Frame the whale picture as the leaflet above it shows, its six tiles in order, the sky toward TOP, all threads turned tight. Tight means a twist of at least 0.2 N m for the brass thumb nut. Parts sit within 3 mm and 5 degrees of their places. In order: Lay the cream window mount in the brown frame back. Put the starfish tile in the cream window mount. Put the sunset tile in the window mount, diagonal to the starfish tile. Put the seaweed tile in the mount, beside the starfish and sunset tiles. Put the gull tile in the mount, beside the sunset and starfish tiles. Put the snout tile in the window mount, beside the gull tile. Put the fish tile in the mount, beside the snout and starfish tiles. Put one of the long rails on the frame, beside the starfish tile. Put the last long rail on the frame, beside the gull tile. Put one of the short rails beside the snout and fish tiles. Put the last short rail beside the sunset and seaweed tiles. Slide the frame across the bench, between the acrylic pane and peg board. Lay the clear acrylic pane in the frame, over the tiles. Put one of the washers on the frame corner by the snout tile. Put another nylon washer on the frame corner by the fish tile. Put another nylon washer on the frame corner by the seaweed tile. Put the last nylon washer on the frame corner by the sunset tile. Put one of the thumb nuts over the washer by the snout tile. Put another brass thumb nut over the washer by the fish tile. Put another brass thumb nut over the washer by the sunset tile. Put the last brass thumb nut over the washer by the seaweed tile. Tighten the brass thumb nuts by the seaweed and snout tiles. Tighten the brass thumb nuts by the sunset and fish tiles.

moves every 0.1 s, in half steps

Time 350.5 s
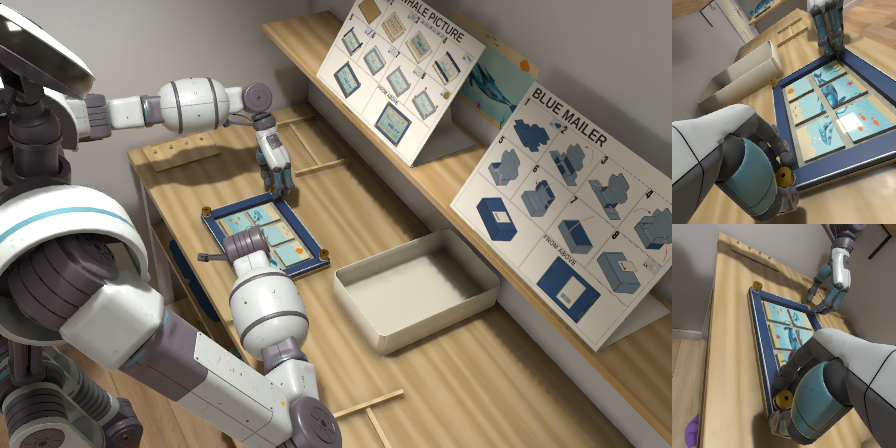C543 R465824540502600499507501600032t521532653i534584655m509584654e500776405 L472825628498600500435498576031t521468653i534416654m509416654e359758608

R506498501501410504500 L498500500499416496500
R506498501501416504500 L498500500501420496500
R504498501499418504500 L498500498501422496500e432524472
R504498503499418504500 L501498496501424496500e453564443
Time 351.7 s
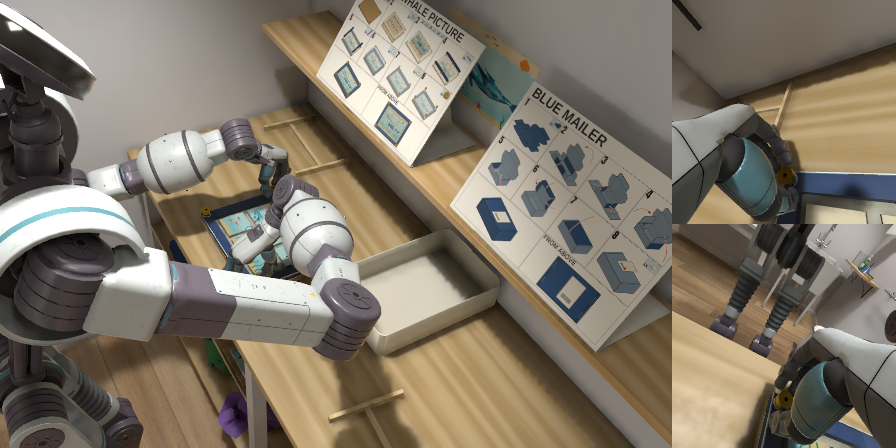C543 R466824540500600502413500451032t521532653i534584655m509584654e516748449 L472825628501600498460499408031t521468653i534416654m509416654e351793573

R499500504496386497500 L502502498501390504500
R500500502496404497500t500503500i500496500m500498500 L503500496503408505500t500499500i500502500m500502500
R498502502496446497500t500505500i500494500m500494500 L503500496503448505500t500495500i500506500m500504500
R498500500498482498500t500505500i500494500m500495500 Lt500492500i500509500m500504500
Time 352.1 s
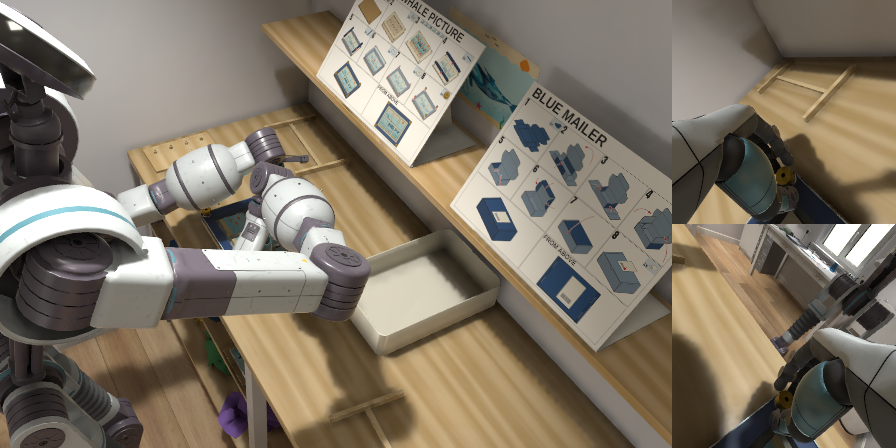C543 R466824541500600500451500413025t522535653i534580655m509580654e512742466 L473825627500600499512499401026t522465653i534420654m509419654e371800560

Rt500504500i500494500m500496500 Lt500492500i500504500m500504500
Rt500504500m500496500 L498502498t500497500i500505500m500504500
Rt500504500m500496500 Lt500503500i499500500m500504500
Rt500509497i499495498m500497498 Lt500498500i500502500m500501500
